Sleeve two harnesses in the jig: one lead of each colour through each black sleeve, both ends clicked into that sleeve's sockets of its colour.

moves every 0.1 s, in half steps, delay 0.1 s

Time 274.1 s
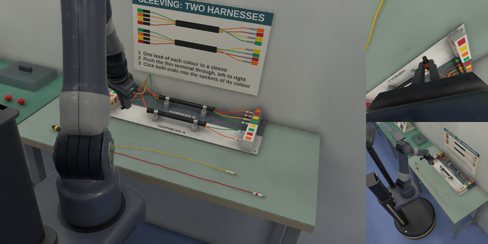C534 R458657504511595530427487567014e453537430

R492506535520566520500
R491508533520566520500
R489506534520564525500
R489508534521564527500
R492510535520562525500
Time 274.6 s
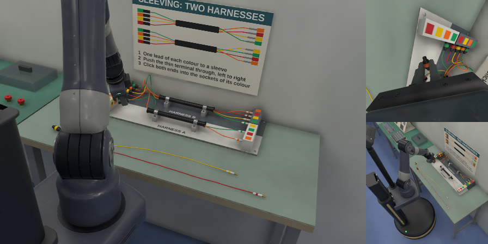C534 R456659514514591540483463591014e451539437

R491510533519554523500
R491516533516544520500
R492522531513532517500
R495524526508520510500
R497522516503508503500
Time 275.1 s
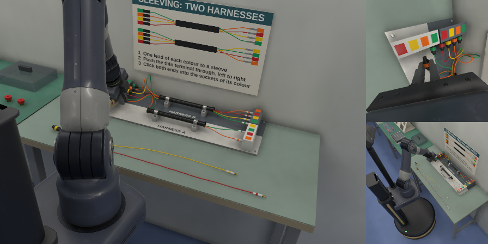C534 R453664523516587546527451583014e449544445

R498516511
R500510504
R500502500
hold
hold
hold
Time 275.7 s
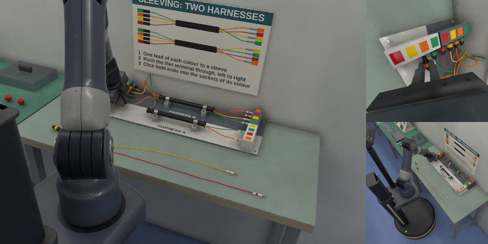C534 R453667526517587546529451582014e448547449

hold
R501498497
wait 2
R499498498501502502500
R497496499
R494496502
R493498503502502499500
R490498502
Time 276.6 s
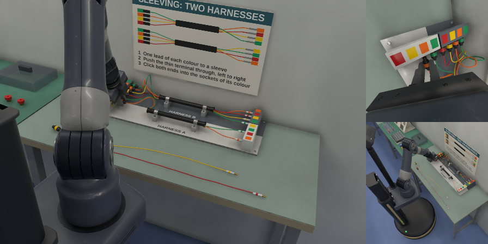C534 R452667526517587546530451582014e448547449

R490498502
R491498503
R490498502
R488498502
R486498503
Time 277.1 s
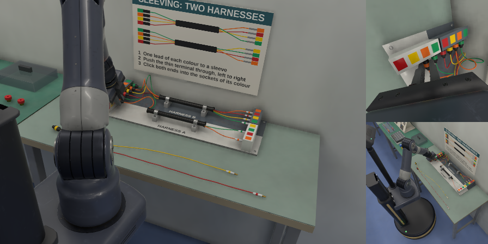C534 R450667527518587546531450581014e446547450

R484498504
R482498504
R479498508
R481498507
R479498508
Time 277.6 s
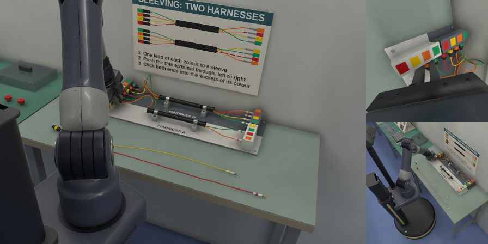C534 R448667527519587546531450581014e445548450

R499500498500500500500
R499498498501498504500
R497500499501498504500
hold
R496498500
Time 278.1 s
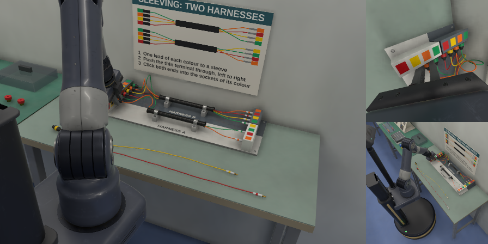C534 R448667527518587546531450581014e445548450

hold
R496498500501498502500
R497498499
R501498497500500500510
R501498497500500500504
hold
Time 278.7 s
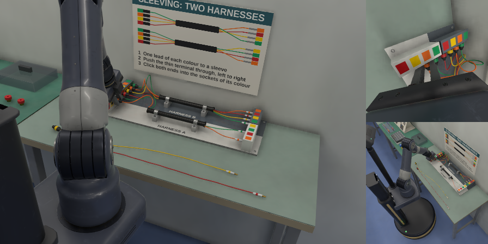C534 R448667527518587546530451581021e445548450

hold
R501498497
R500490494
R500482487
R501468478499498498500
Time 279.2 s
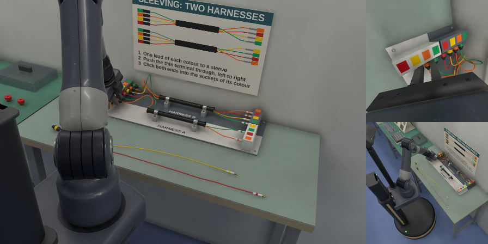C534 R448665527518587546531451581018e445547449

R505458468496492495496
R516454458493480492500
R529460453489470487500
R544470447484456480500
R554482446481446477500
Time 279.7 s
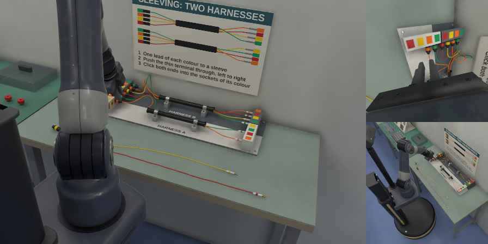C534 R452655517517588543511454588014e448540437

R561490445478440476500
R563496445478436476500
R563502445479436478500
R565506444479436478500
R565508444480434480500
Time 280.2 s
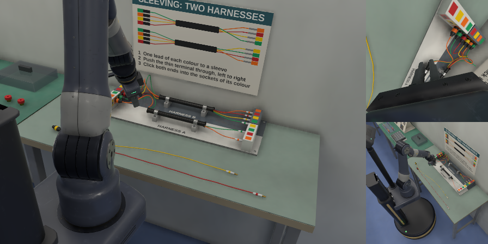C534 R469654502513593534452476584014e455535427

R565508444480432482500
R565508444480432482500
R563508445481434484500
R563508445482432485500
R565508444482430485500
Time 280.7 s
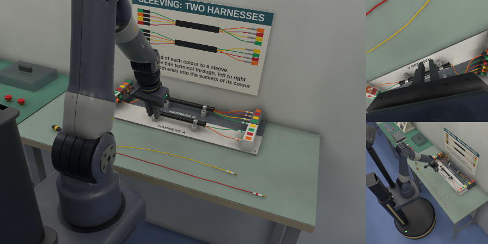C534 R486656487509597525409498541014e461534422

R565508444482430487500
R565508444483430489500
R563508445484432491500
R563508445484432491500
R563510447485430493500
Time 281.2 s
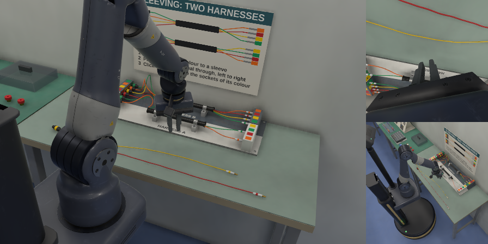C534 R503658472504599515403508476014e468535420

R563510447485430495500
R563512445486430497500
R560514448487432499500
R555516452487438499500
R547514459489448500500
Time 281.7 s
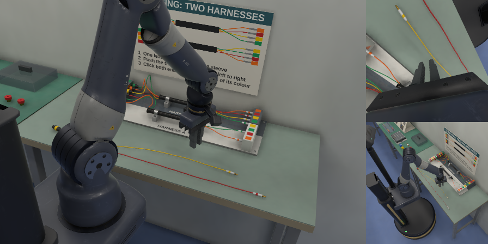C534 R519662457500600504437503422014e478537420

R532508471494462500500
R521504482496476500500
R509502490
hold
R500500500
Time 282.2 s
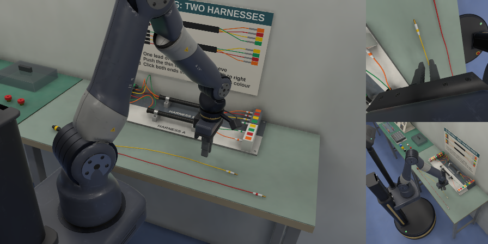C534 R526664452499600499459499409014e484539420

hold
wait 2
R502514499500498500500
R506530498500496500500
R506544498502496499500
R503548497502496499500
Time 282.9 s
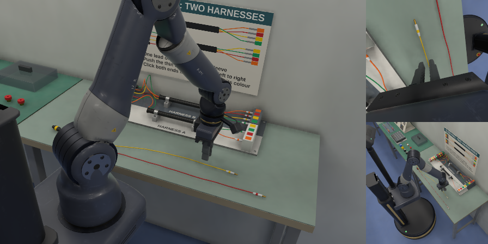C534 R527668452499600499460499408014e487540422

R503536497
R502520499
hold
hold
hold
R499502498500500500486
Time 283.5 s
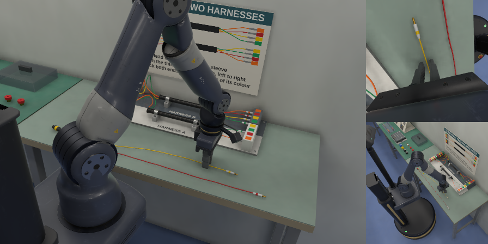C534 R527675451499600500462500408014e492544425

hold
hold
hold
hold
hold
R496494501498498494500
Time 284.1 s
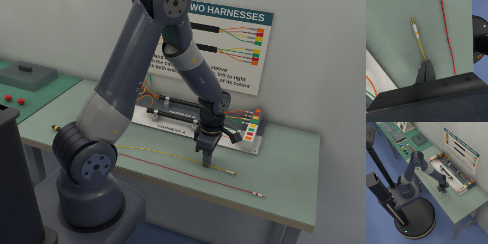C534 R527675451499600499462499408001e492544425

R493484503498492490500
R478474508497482486500
R459468517496472482500
R442464534497462480500
R430460552499452481500
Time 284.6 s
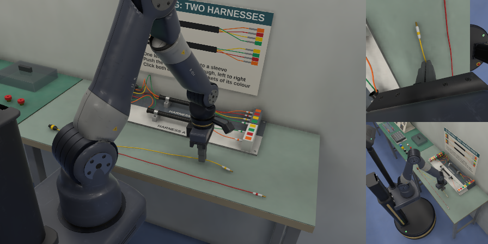C534 R522670453510599497474500404001e483540424

R420464572501446485500
R418472588501444487500
R424480601504444488500
R430482611506448487500
R432486615506456487500
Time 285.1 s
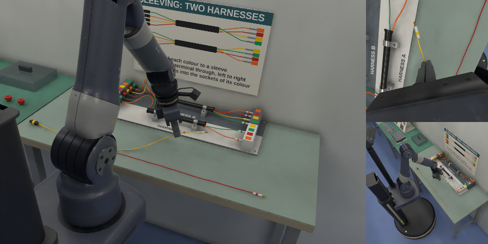C534 R502662474525597507523501403001e467536425

R428488616505466490500
R421490608502482495500
R415492592500500500500
R402496575499520509500
R394500554497534516500
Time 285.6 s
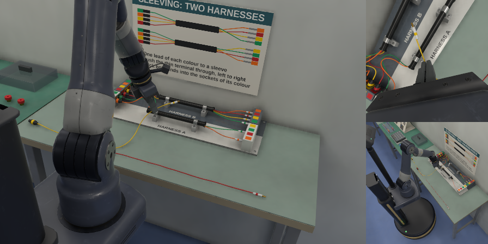C534 R481658503530594515545500411001e458540437

R392504532494540524500
R400506514491538529500
R420508502493530526500
R441510496494522524500
R464510494496512518500
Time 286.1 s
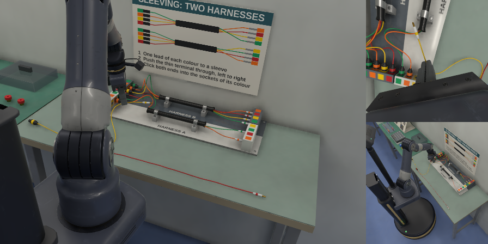C534 R454660511514599502515500401001e450545446

R483508494498504511500
hold
hold
R502498499501500502500
hold
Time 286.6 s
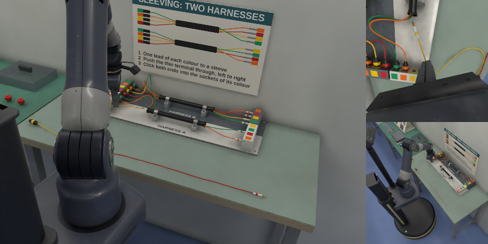C534 R449661511505600500509499400001e450546448

hold
hold
R501500497
hold
hold
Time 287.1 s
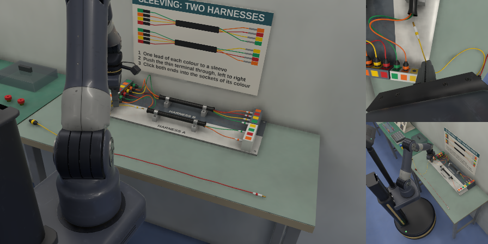C534 R449661511505600500509499400001e450546448

hold
R506500500500504500500
R513502500499508498500
R522504501500508500500
R528504500
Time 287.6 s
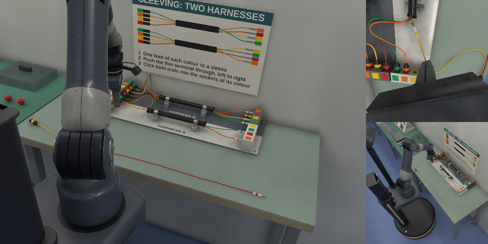C534 R450662511505600499507499400001e450546448

R537506501500498504500
R541508502500492506500
R547510506500492511500
R550510507500498513500
R553508506499510509500
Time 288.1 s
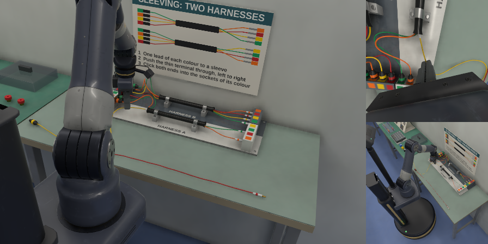C534 R460664512500600499509499400001e456548450

R555504505500520506500
R548502502501522502500
R532500499500518500517
R516500498500510500500
hold
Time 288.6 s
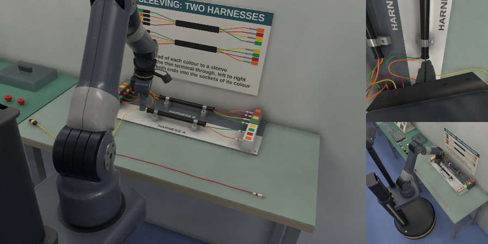C534 R472666513494600500494499400005e464550452

hold
R499496498
R499486496
R493474492
R475464477500498500500
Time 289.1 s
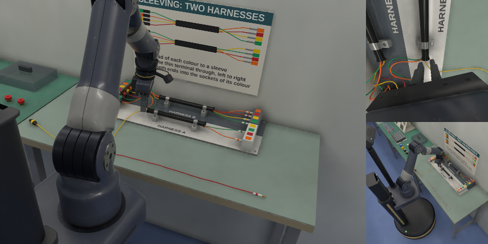C534 R473665513494600500493499400018e464549451

R451460465501490497500
R425464466500474496500
R413472473500460494500
R425482481500460494500
R448488487500470496500
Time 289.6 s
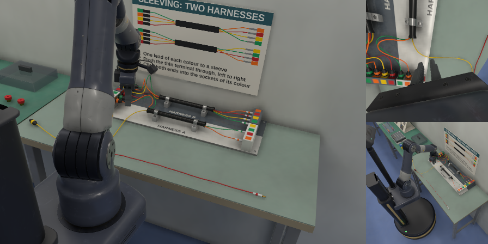C534 R457656506498600499511500401018e455542442

R474494493500482500500
hold
hold
hold
hold
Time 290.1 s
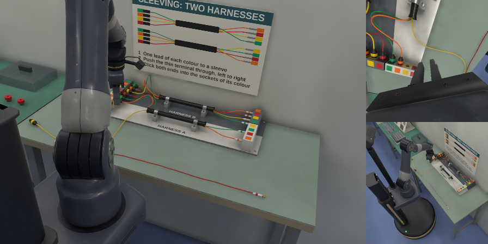C534 R450654505499600499526499403018e452541440

hold
R502498499
hold
R502500499
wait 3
R502500495500490500500
R505504492500478500500
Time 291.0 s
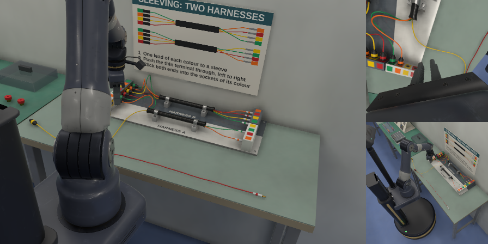C534 R451655505499600499526499403018e452541440

R507510489502460499500
R508516486502446499500
R511518483499436498500
R511518483499432498500
R511520483500430500500
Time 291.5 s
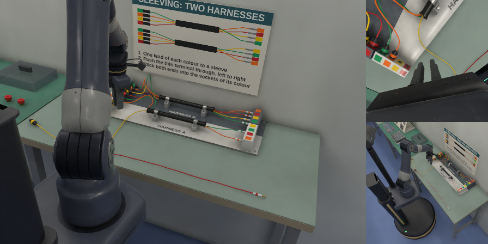C534 R452658502500600499563499422018e453541440

R511522483500432500500
R509532484500442500500
R508542488502456499500
R505550492500474500500
R502550495500488500500
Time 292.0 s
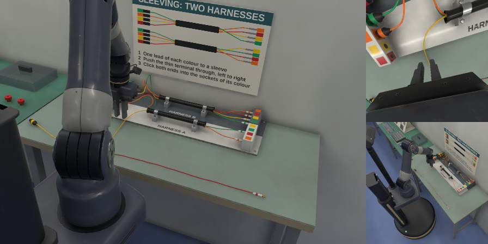C534 R455666498500600499595499468018e454543443

R501538497
R499522498
R499510498
R502502499500500500482
hold
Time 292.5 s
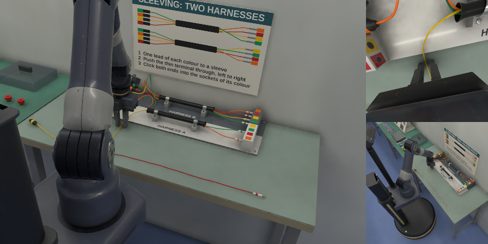C534 R455675498500600499596500473018e454547449

R501502497
hold
hold
hold
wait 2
R496494501500512500500
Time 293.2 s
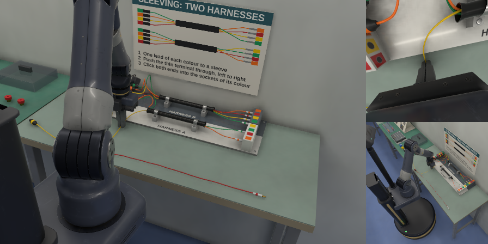C534 R455675498500600499596500473001e454547449

R491484505498524501500
R485472512499542503500
R479468518499558503500
R476468522499568503500
R477472525497572503500
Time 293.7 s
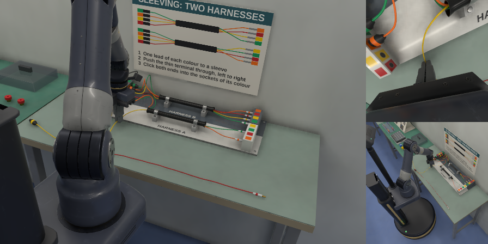C534 R452670501499600498584500446000e453546448

R482478526497574503500
R487486528497572503500
R502492527499560503500
R518498525499546503500
R539500520501530502500
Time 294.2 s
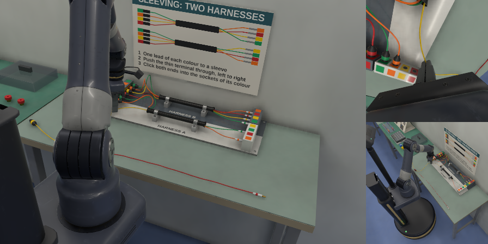C534 R448665508496600498534499406000e452547449

R556502513501518502500
R566500512500516500500
R569502508500520500500
R566502505500524500500
R561502503500528500500
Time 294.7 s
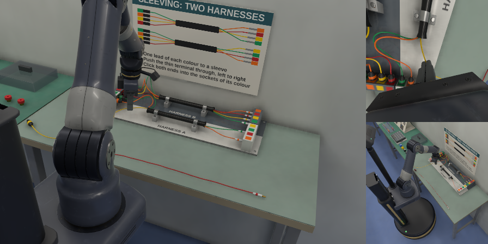C534 R462666513494600499512499401000e459549452

R545502500502524499500
R532500499502518499518
R516498498500510500500
hold
hold
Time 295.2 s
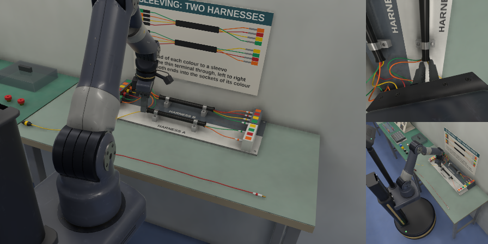C534 R473666513494600500493499400016e464550452

R499498498
R496488495
R492476490
R473464480499494498500
R450458469501486497500
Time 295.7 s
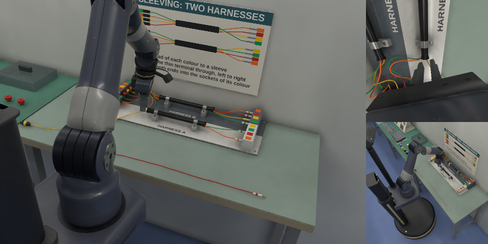C534 R472664513494600500493500400019e464549451

R425460466502472495500
R412468469500460494500
R426480479500462494500
R448488487500472496500
R476494494499484498500
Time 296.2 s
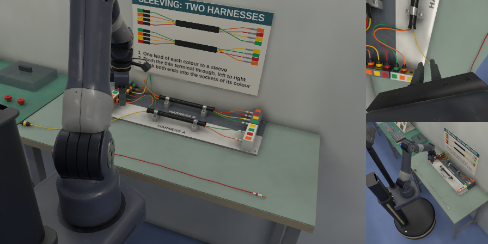C534 R454655506499600500519500402019e454542441

hold
hold
hold
R503512503501496502500
R507528508501490502500
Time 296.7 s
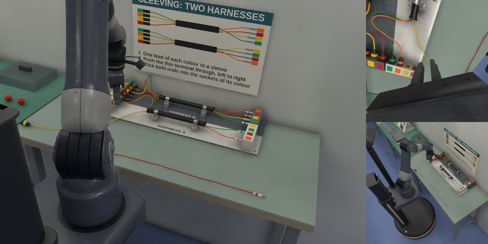C534 R451655505500600499526499403019e452541440

R513548512500484500500
R514560514500482500500
R511564511500488500500
R506554504500494500500
R502534499
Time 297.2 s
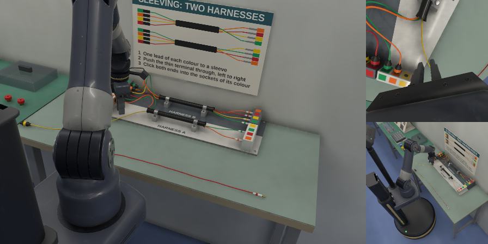C534 R453668508499600499538499407019e453548450

R501518497
R501508497
R501502497
hold
R501502497500500500482
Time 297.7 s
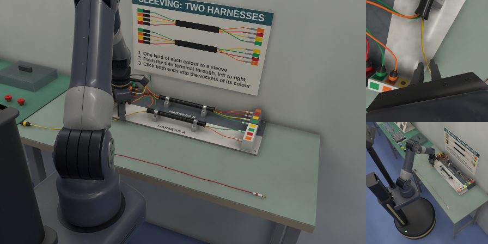C534 R453673508499600499539499408018e453550453

hold
hold
hold
hold
hold
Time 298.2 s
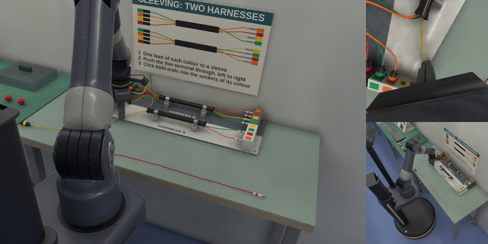C534 R453673508500600499539499408001e453550453

hold
hold
R501490502501504502500
R501476504500512504500
R508462510500522504500
R516462515498528507500
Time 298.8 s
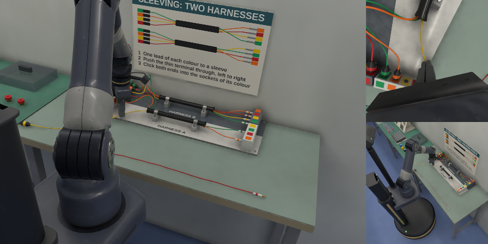C534 R453670509498600499533500405001e454549452

R534474517498528507500
R552490513499524503500
R561498509500526500500
R562502505500528500500
R548502502500522500500
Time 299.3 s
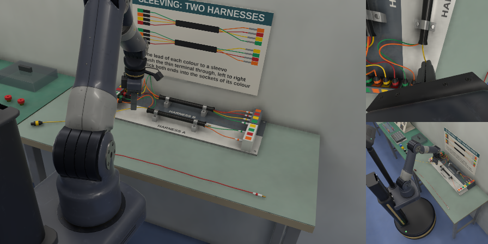C534 R465665513494600499507499400001e460549452

R532500499500514500500
R515498499500508500500
hold
hold
hold
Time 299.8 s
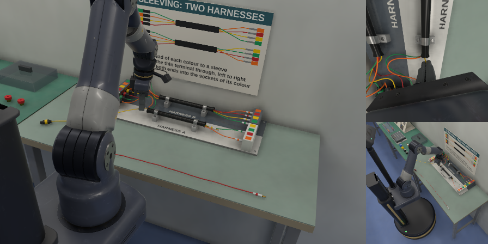C534 R471666514494600499498499400001e463550452

R501500497502500499517
hold
R502498499500500500500
hold
R499498498
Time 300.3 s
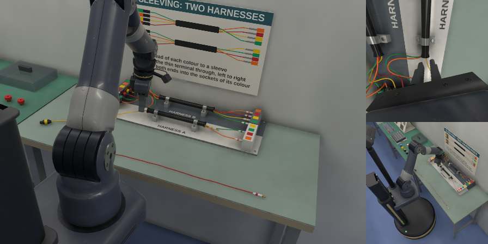C534 R471666514494600499498499400018e463550452

R499488496
R502476493
R509462484500502500500
R523454476500504500492
R551456470500508500500
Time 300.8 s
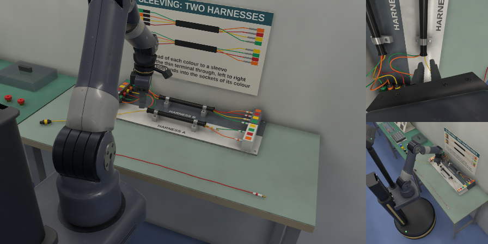C534 R472660512494600500497499400018e463547449

R581464466499512498500
R603478466499516496500
R613492466499516496500
R620500466499516496500
R618506467499518496500
